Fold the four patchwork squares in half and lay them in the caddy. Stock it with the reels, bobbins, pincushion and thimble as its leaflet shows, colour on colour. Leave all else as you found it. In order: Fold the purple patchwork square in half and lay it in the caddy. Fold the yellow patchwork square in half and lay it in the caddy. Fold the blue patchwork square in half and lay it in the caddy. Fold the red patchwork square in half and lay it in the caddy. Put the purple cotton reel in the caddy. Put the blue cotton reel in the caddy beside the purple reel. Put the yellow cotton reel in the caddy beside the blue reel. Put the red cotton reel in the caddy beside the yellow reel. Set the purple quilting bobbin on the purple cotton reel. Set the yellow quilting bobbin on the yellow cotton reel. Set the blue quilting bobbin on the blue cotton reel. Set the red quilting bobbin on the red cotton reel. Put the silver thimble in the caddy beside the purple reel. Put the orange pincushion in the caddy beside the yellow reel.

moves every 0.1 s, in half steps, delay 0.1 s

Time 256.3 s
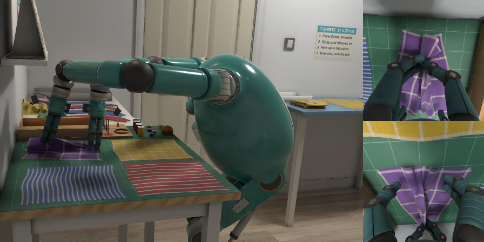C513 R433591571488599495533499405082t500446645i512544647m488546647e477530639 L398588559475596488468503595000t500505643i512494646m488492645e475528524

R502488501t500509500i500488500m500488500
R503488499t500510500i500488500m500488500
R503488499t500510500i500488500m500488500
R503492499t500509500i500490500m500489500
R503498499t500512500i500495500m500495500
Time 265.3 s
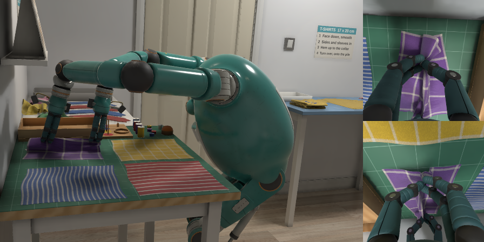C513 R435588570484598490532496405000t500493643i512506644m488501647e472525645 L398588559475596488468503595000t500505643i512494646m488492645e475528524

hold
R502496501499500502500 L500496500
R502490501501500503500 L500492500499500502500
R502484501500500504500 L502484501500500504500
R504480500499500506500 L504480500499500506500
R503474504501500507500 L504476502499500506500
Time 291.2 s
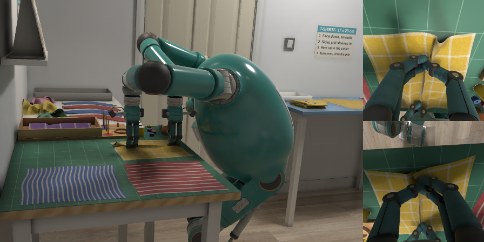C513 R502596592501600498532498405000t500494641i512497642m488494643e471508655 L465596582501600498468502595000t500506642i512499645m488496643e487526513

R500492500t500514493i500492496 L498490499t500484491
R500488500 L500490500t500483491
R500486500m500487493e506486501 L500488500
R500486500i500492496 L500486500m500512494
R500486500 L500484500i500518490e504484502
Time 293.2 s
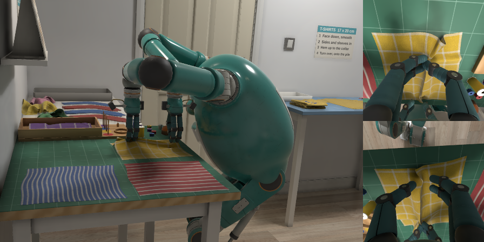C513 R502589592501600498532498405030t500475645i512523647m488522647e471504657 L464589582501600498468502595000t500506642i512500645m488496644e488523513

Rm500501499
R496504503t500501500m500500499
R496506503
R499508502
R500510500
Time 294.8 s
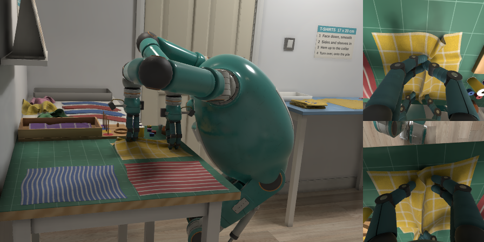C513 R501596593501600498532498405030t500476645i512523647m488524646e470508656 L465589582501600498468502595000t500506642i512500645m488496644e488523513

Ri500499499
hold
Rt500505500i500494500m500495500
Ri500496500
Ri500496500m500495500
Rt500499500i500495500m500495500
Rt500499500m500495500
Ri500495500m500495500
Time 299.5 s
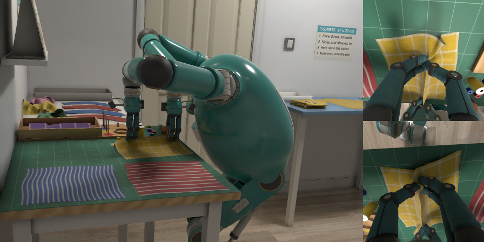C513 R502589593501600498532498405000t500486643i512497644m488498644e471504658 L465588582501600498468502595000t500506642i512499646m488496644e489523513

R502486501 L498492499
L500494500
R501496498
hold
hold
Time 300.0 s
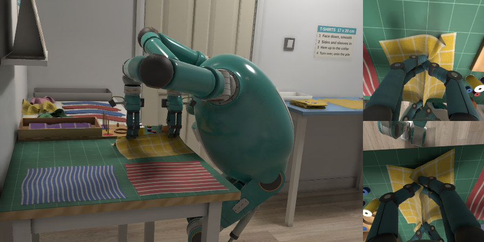C513 R502587593501600498532498405000t500486643i512497644m488498644e471503658 L465587582501600498468502595000t500506642i512499646m488496644e489522512

hold
R502496501 L500496500
R502490501502500501500 L500490500
R500482500 L498484499502500501500
R500476500501500503500 L498478499
R500470500 L498474499501500503500
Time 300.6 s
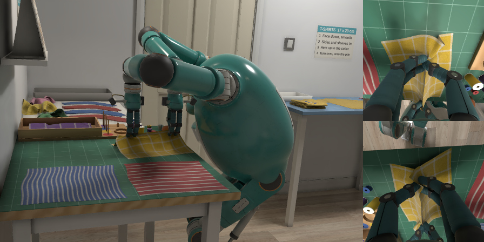C513 R502584593500600498532498405000t500486643i512497644m488498644e472501659 L465584582500600499468501595000t500506642i512499646m488496644e490521512

R500468500502500501500 L498470499
R499468502 L500470500501500503500
R500468500501500503500 L498470499501500503500
R496466498500500504500e512474506 L496466498499500502500
R494464499 L495462497498500504500
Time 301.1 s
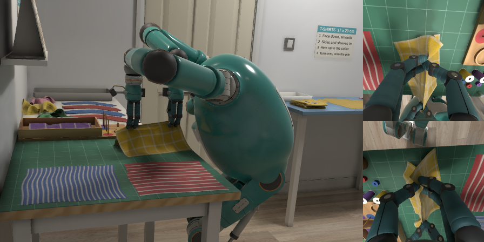C513 R501575593498600499532500405000t500486643i512497644m488498644e474496660 L464576582498600500468500595000t500506642i512499646m488496644e491518512

R491464500499500502500 L492462498498500504500
R489466499498500504500e498496508 L489464499498500504500
R488474498e493506505 L488472498498500504500
R486480497501500503500e494508503 L486478497499500506500
R484488496500500504500e497504501 L484486496499500506500
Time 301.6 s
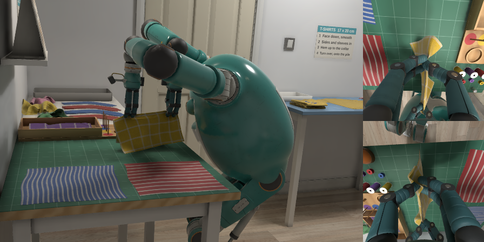C513 R498566593496600498533500405000t500486643i512497644m488498644e473495662 L462566581494600498468500595000t500506642i512500646m488496644e492515513

R484492496 L482490495497500505500
R480492494498500504500 L480492494498500504500
R478494495 L476494494500500504500
R474494493500502504500 L472494492499500506500
R472496492 L471494491499500506500
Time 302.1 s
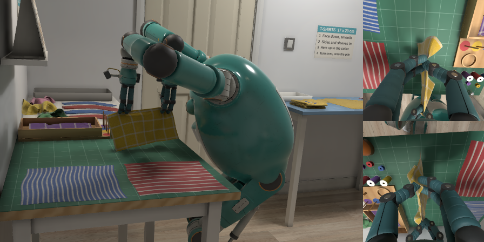C513 R493564591493600497532500405000t500486643i512497644m488498644e473496663 L456564580490599497468499595000t500506642i512500646m488496644e491515513

R470496493500500504500 L468496492499500506500
R466496491 L466496491499500506500
R463496490500500504500 L463496490497500505500
R463498490500500504500 L461498489499500506500e497494505
R464500490500500504500 L463500490500500504500e499496502
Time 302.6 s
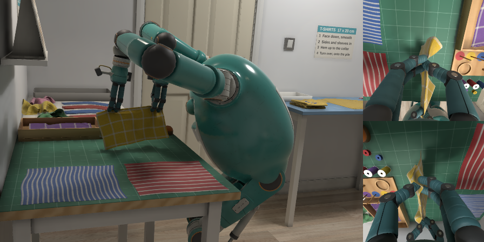C513 R483563589489599497532501405000t500486643i512497644m488498644e472497663 L447562577485599496468499595000t500506642i512500646m488496644e490515514

R468500492500500504500 L466498491500500504500
R476500494 L474500493500500504500
R484500496 L482500495
R493500496e503496499 L490500497499500502500
hold
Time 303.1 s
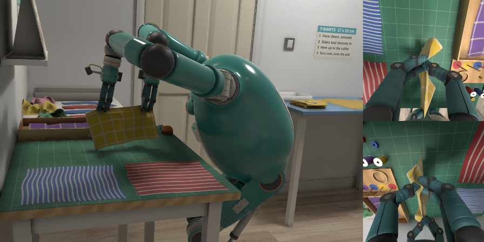C513 R476563587487599497532502405000t500486643i512497644m488498644e472498662 L439562575482598496468498595000t500506642i512500646m488496644e489516514

hold
hold
hold
hold
hold
hold
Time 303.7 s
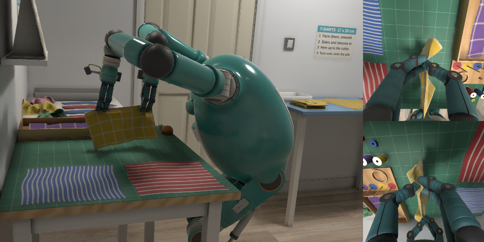C513 R476563587487599497532502405000t500486643i512497644m488498644e472498662 L439562575482598496468498595000t500506642i512500646m488496644e489516514

hold
R494500499499500502500 L492500498499500502500
R486502497 L485500494
R477502492501500503500 L475500492498500504500
R470502489500500504500 L467500490499500506500
R464502488499500506500 L459500488499498506500
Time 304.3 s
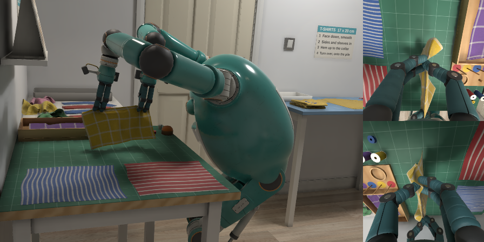C513 R472563585485599497532502405000t500486643i512497644m488498644e472499661 L435562573479598495468498595000t500506642i512500646m488496644e488516515

R457504487 L455500488498498508500
R455504488500500504500 L455502488498500508500
R457504487499500506500e502506492 L455502488498500508500
R459504488499500506500e503504490 L456500489498500508500
R459504488499500506500e502508488 L458500489500500509500
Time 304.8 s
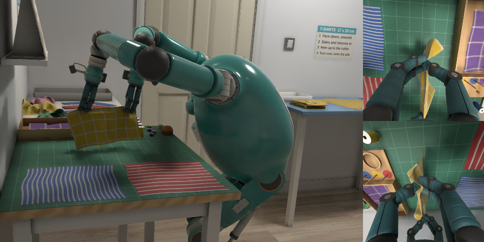C513 R460564582480598496532503405000t500486643i512497644m488498644e472502658 L423562570473596493468498595000t500506642i512500646m488496644e485518517

R461504489e501510489 L458500489499500511500
R460504490500498504500 L458500489497500510500
R459504492499498506500 L458500494498500508500
R460506495499500506500 L456502497500500509500
R457504500501500507500 L454502501499500511500
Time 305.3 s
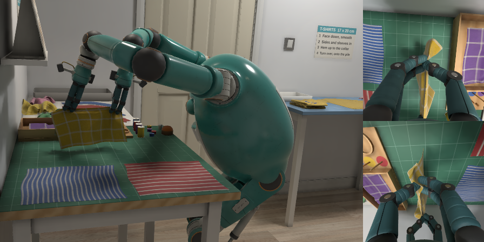C513 R448565579476597495532504405000t500486643i512497644m488498644e471505656 L411562567466594492468496595000t500506642i512499646m488496644e482519519

R454504505501500507500 L452504506499498511500
R454504510499500506500 L450504514499498511500
R453504516499500506500 L452506518499500511500
R459506522502500505500e494500512 L457506523500500509500
R465506524502500505500 L462506525501500507500
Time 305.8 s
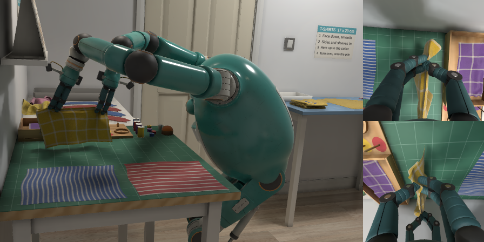C513 R435566581470595495532505405000t500486643i512497644m488498644e470507657 L398563570458590491468494595000t500506642i512499646m488496644e476521525

R473506526 L469506529502500505500
R478508529502500501500 L474508532
R482508534 L477510535501500503500
R482510538502500501500 L478510538503500504500
R481512540504500502500 L479512541e478502534
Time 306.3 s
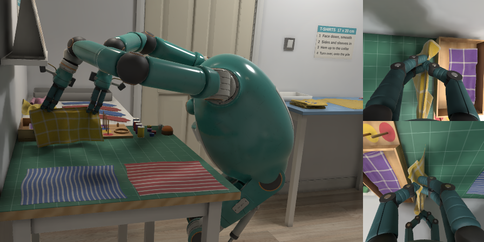C513 R427568590468595497532507406000t500486643i512497644m488498645e466508664 L391566579455589492468492595000t500506642i512499646m488496644e469523532

R483514541 L479514541e477502535
R484514544 L480514542502500501500e480504535
R486514544503500499500 L481514544504500502500
R487516543504500500500e493496530 L482512543
R488516541 L483516541504500502500
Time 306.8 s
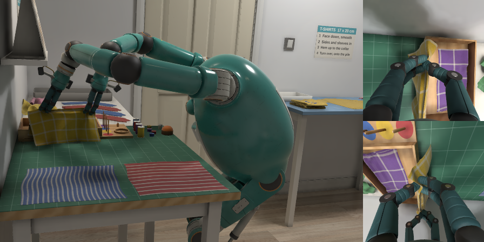C513 R422572601468595499532510406000t500486643i512497644m488498645e463508673 L385569591454589494468490594000t500506642i512499646m488496644e463525541

R489514539504500502500 L484516539
R489516539 L484516539504498502500
R489518539504500500500 L484518539504498502500
R489518539504500500500 L484520539504500502500
R490518536 L486518536504500502500
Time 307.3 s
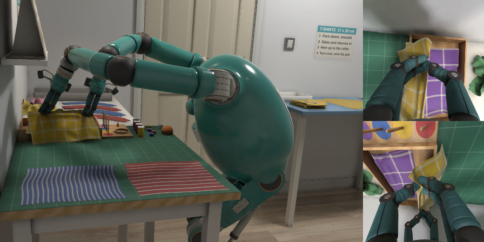C513 R418576612467594502532513406000t500486643i512497644m488498645e461509681 L381574602453588496468487594000t500506642i512499646m488496644e459528550

R493516530504500502500 L489516530504500502500
R497512523 L492512523
R499508515 L494508515502500501500
R500504509 L496504507
hold
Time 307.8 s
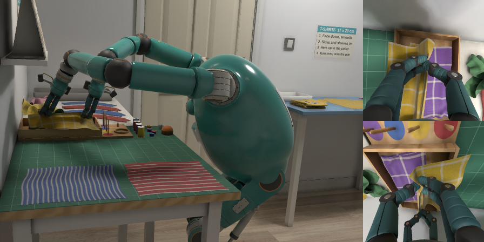C513 R416579618466594504532515406000t500486643i512497644m488498645e460510686 L379577608453588499469485594000t500506642i512499646m488496644e458530555

hold
hold
hold
hold
hold
R503502504 L497504501
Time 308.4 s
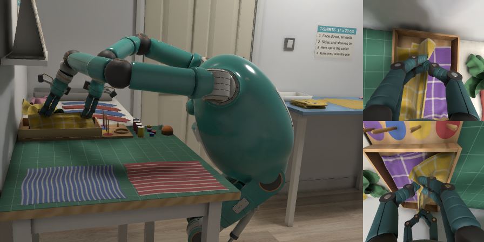C513 R415579618466594504532515406000t500486643i512497644m488498645e460510686 L379577608453588499469485594000t500506642i512499646m488496644e457530555

R501506507503500499500e503494504 L496506507502498501500
R498510512 L494510512
R496510516 L493512514502500501500
R495514522 L493516519502500501500
R494514524503502499500 L492516525504500502500
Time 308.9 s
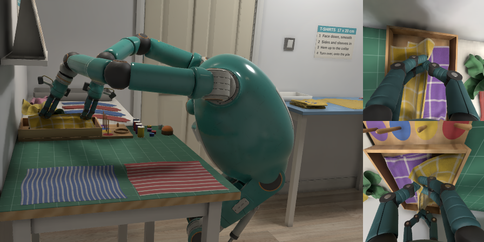C513 R414582622466594505532516407000t500486643i512497644m488498645e459511688 L377580612452588500468483593000t500506642i512499646m488496644e457531558

R495514527 L492518525
R493514526501500498500 L492518525502500501500
R492514528501500498500 L490516524502500501500
R492514528501500498500 L490516524
R495514527501500498500 L492516525502498501500
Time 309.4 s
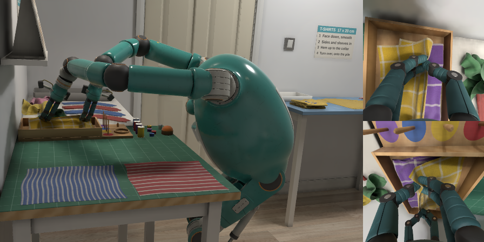C513 R411585629467594506532517407000t500486643i512497644m488498645e459513693 L375584619452587502469481593000t500506642i512499646m488496644e455534564

R495514527 L492516525504498502500
R493512526 L492514523
R495510522501500498500 L493512519
R496508516e503494508 L494510515
R499506511e501496503 L495508509
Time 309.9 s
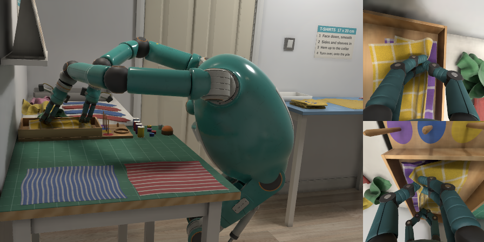C513 R409588635468595507532517407000t500486643i512497644m488498645e458514697 L373588625451587503468479593000t500506642i512499646m488496644e454536570

L497504505
R501500503
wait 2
Rt500519491 Li500518490
Rt500514494i500494495m500493495 Lt500489494i500510494m500506497
Rt500504499i500508500m500507500 Lt500502500i500495499m500495501
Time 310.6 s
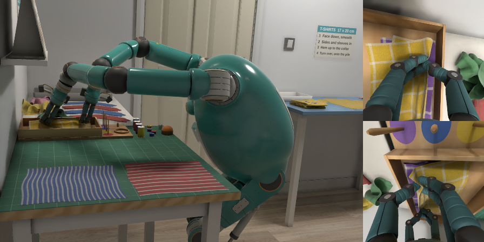C513 R409589636468595507532517407000t500486643i512497644m488499645e458514698 L373589626451587503469479593000t500506642i512499646m488496644e454537571

Rt500497502i500519502m500517502 Lt500511503i500485501m500487503
Rt500494503i500519503m500518502 Lt500514503i500485501m500486503
Ri500515502m500514502 Lt500511503i500487502m500490502
Rt500497501i500506501m500506501 Lm500496501
Lm500499500
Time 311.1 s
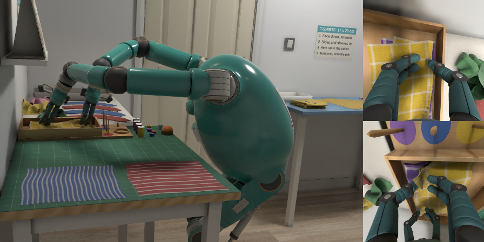C513 R409589636468595507532517407019t500482646i512518647m488517647e458514698 L372589626451587503468479593018t500518645i512484647m488483647e454537571

Li500499500
R501500503 L499498502
R500500504 L498498504
R497500505 L499500506
R497500505 L499500506
R499500506 L499500506
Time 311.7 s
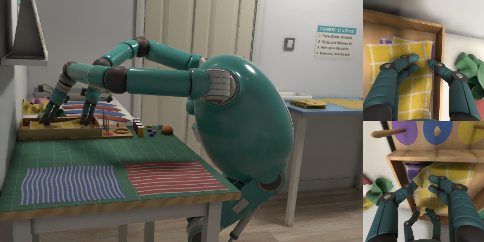C513 R409588637468595507532517407019t500481646i512518647m488518647e458514699 L372588627451587503468479593019t500519646i512483647m488483646e454537572

R499500506 L498500508
R497500505 L498500508
R497500505 L498500508
R499498506 L497498505
R500496504 L498496504
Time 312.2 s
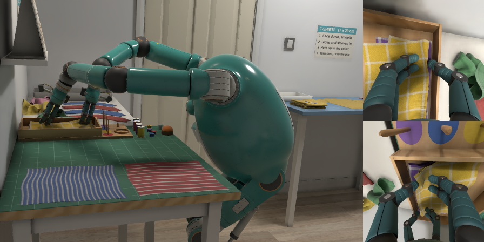C513 R408588639468595507532517407019t500481646i512518647m488518647e458514700 L372588629451587503468479593019t500519646i512483647m488483646e454537575

R501492503498500499500 L501492503
R502486501 L502488501498500499500
R503480499496500498500 L504480497496500498500
R505476494 L507474495496500498500
R508472489496500500500 L508470489496500498500
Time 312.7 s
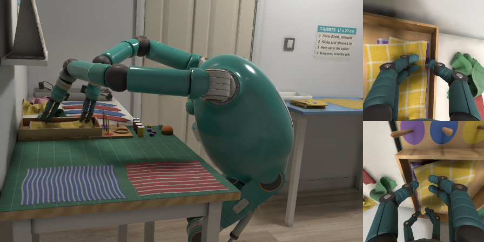C513 R409585639469595505532515407019t500481646i512518647m488518647e459512702 L372585629452587501468481593019t500519646i512483647m488483646e454534575

R511470483494500499500 L509470482495500497500
R509474482 L510474480
R509480482498500499500 L509482482497500501500
R506490488 L505490487497500501500
R503498495
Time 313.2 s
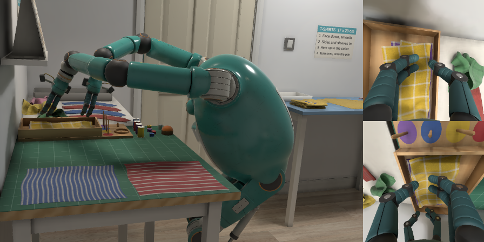C513 R411578635470595502532512406019t500481646i512518647m488518647e460509701 L375578624452588499468484593019t500519646i512483647m488483646e454531571

hold
hold
L501502498498500499500
L499506493
L499508488496500498500
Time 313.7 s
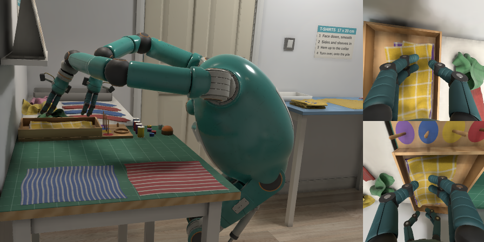C513 R412578634470595502532512406019t500481646i512518647m488518647e460509700 L375578623453588497468486594019t500519646i512483647m488483646e454531571

L498512486493500496500
L498516483493500496500
L499518481491500495500
L499520481491500495500
L499520484491500495500
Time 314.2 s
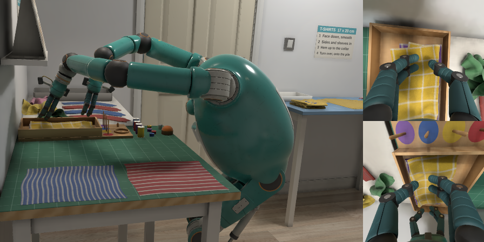C513 R412578634470595502532512406019t500481646i512518647m488518647e460509700 L375582619455589492468492594019t500519646i512483647m488483646e454532572

L499520484491500495500
L498522486491500495500
L498522487491500495500
L500520491491500495500
L501514494493500496500
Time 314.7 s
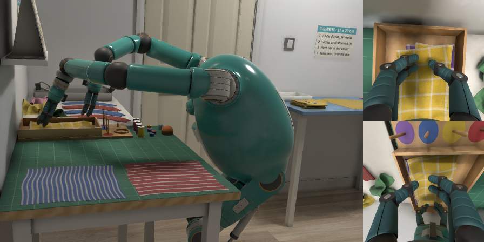C513 R412578634470595502532512406019t500481646i512518647m488518647e460509700 L374588615460590484468502595019t500519646i512483647m488483646e454534575

L500510496
L499510497
L500510500
L499508502
L499506502
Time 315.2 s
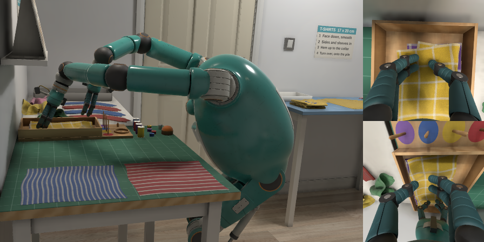C513 R412578634470595502532512406019t500481646i512518647m488518647e460509700 L374591614461590482468505595019t500519646i512483647m488483646e454535576

L498502504
L496500507
L493502510
L493502510
L494500508m500501500
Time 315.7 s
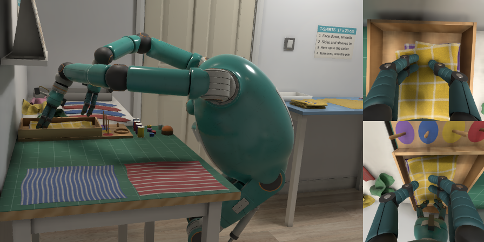C513 R412578634470595502532512406019t500481646i512518647m488518647e460509700 L373591615461590482468505595019t500519646i512483647m488482647e454536579

L494500508
L494502508
L494502508502500501500
L494500508
L494502508m500502500
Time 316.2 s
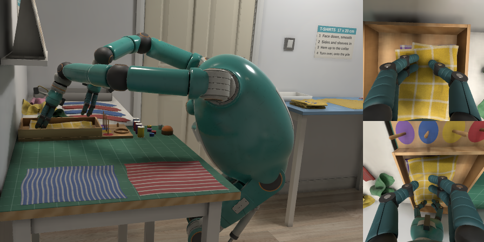C513 R412578634470595502532512406019t500481646i512518647m488518647e460509700 L372591617461590483468504595019t500519646i512483647m488482647e454536583

hold
hold
hold
L500502500
L499502502
L495500504
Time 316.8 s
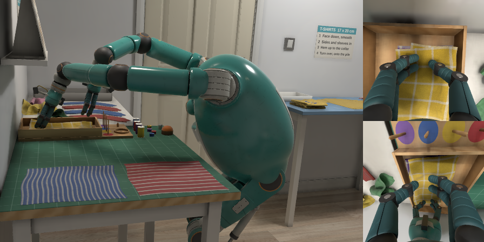C513 R412578634470595502532512406019t500481646i512518647m488518647e460509700 L371591618461590483468504595019t500519646i512483647m488482647e454536584

L492500507502500501500
L492500507m500502500
L493500505501500503500
L492500507
L492502507501500503500
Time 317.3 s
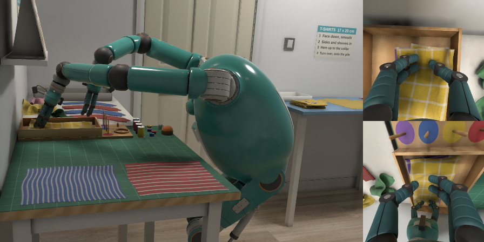C513 R412578634470595502532512406019t500481646i512518647m488518647e460509700 L369591620460590483468503595018t500519646i512483647m488484647e455536588

L492502507
L493502505502500501500
L492500507502500501500
L493502505501500503500m500500499
hold
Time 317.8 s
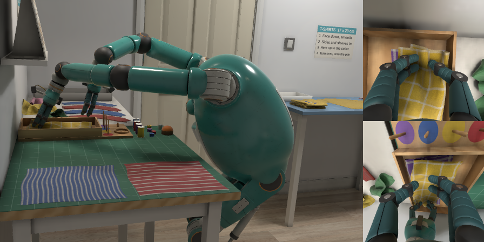C513 R412578634470595502532512406019t500481646i512518647m488518647e460509700 L367591622458590484468502595018t500519646i512483647m488483647e455537591

L500500500
L500496500502500501500
L501490498
L504478497506500501500
L509468491508500502500m500500501
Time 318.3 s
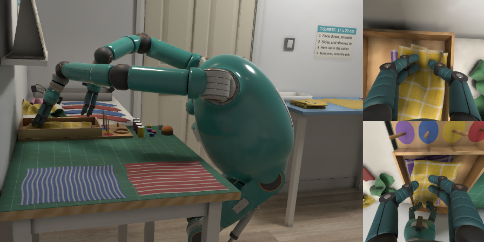C513 R412578634470595502532512406019t500481646i512518647m488518647e460509700 L368589622458590486468499595018t500519646i512483647m488483646e455536588

L519460485508500502500
L527456478508500502500
L532458474508500502500
L527470478508500502500
L513488489
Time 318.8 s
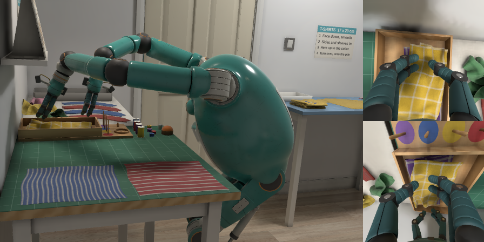C513 R412578634470595502532512406019t500481646i512518647m488518647e460509701 L374578616455589493468491594019t500519646i512483647m488483647e455530569

hold
hold
L500500500
L499498502t500495500i500506500m500506500
L495500504501500503500
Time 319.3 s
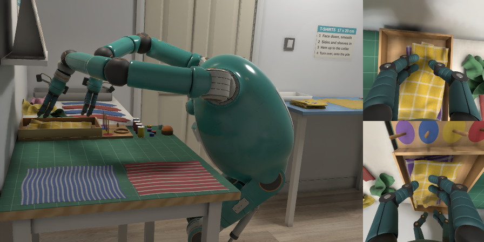C513 R412578634470595502532512406019t500481646i512518647m488518647e460509700 L375578616455589493468491594017t500518646i512484647m488484647e455530568

L492502511t500495500i500506500m500506500
L488504514504500502500t500498499i500502499m500503499
L485504517505500503500t500493498i500506498m500506498
L483508520506500505500t500498499i500502499m500502499
L483510520506500505500t500495499i500504499m500504499
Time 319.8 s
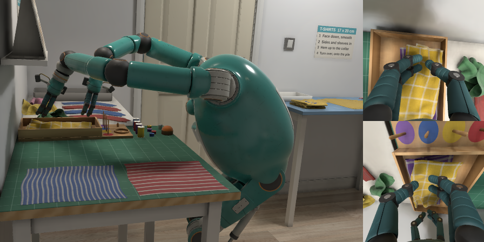C513 R412578634470595502532512406019t500481646i512518647m488518647e460509700 L371579620452588497468486594001t500510644i512491646m488492646e454531572

L483514520505500503500t500501501i500499501m500498501
L484514518504500502500t500499500i500501500m500501500
L485516517504500502500t500502501i500498501m500498501
L485518515504500502500
L485522515504500502500
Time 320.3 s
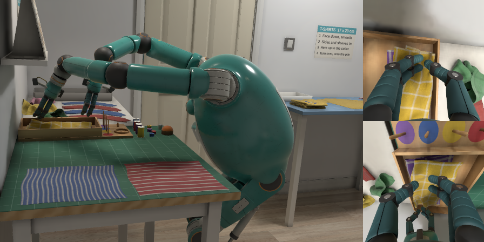C513 R412578634470595502532512406019t500481646i512518647m488518647e460509700 L366583625451587500468482593002t500510645i512491646m488491646e454534579

L487524511m500499500
L493522505
L497518501
L496514498
L499510497
